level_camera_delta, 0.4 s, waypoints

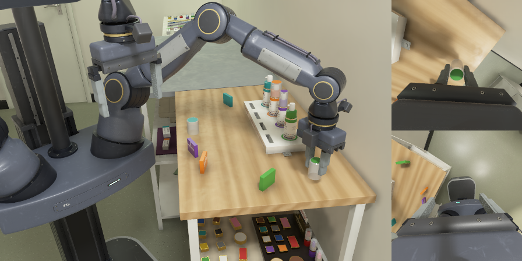R -140 254 603, 0 100 0, -77 0 -64, 110. L 284 508 710, 0 100 0, 48 0 -88, 33. Base. Camera 564, -3 48 88, 100 5 0

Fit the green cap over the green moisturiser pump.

R499500501500500500500 L492394606500500500496 B500500500
